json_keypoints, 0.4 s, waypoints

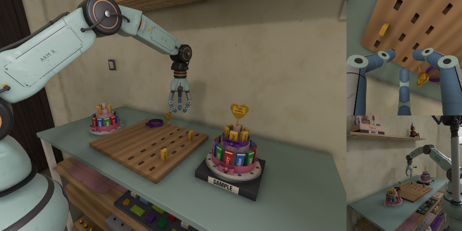R 608 -147 1032, 1 1 -100, -2 100 1, 33, tips 0 -25 147, 21 12 147, -21 13 146. Base. Camera -73 -555 1286, 79 51 -34, 55 -84 0
{"arm": {"points": [607.1, -148.6, 1151.8, 608.6, -173.6, 1031.4, 607.5, -120.2, 1032.2], "thumb": [0.0, -25.1, 146.6], "index": [21.1, 12.1, 146.6], "middle": [-21.3, 12.7, 146.5]}, "base": [0.0, 0.0, 0.000]}

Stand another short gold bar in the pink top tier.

{"arm": {"points": [620.0, -200.7, 1076.8, 618.0, -227.1, 956.8, 620.3, -174.0, 956.8], "thumb": [0.0, -24.4, 146.6], "index": [20.6, 11.9, 146.1], "middle": [-21.2, 12.7, 146.5]}}
